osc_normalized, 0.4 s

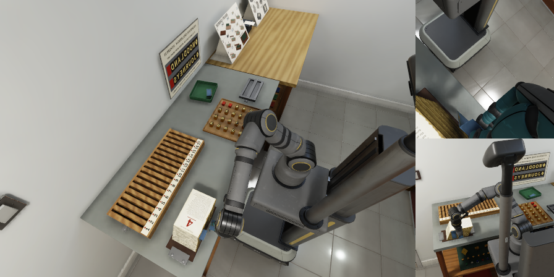R 273 357 99, 71 0 -71, -71 0 -71, 0, tips 12 33 104, 17 42 105, 3 44 105. Base. Camera 196 510 887, 28 -52 -81, -90 -43 -4

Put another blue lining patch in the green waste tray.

[-0.077, -0.431, 0.203, -0.204, 0.110, 0.324, 1.00, 0.000, 0.000, 0.000, 0.000, 0.000, 0.000, 0.000, 0.000, 0.000, 0.000, 0.000, 0.000]
